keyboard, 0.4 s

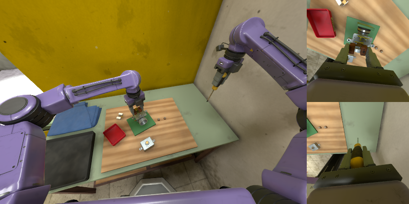R 327 313 422, 0 100 0, 93 0 37, 30. L -95 468 367, 0 100 0, 81 0 59, 50. Base. Camera 640, 0 74 67, 100 0 0

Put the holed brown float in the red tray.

R> x30 L> a40 f1 s22 q16 x1
